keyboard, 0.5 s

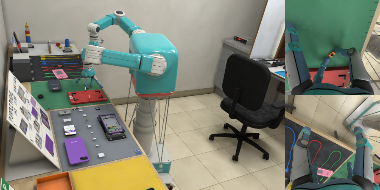R -304 638 1769, 0 100 0, 16 0 -99, 126, tips 0 -73 123, 72 0 123, 0 72 123, -72 0 123. L -273 725 1450, 7 100 -3, 37 0 93, 26, tips 0 20 123, 96 0 109, 0 -20 124, -96 0 109. Base. Camera 740, 5 46 89, 99 -11 0

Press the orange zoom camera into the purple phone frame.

L> f1 x1 thumb 0 -1 0
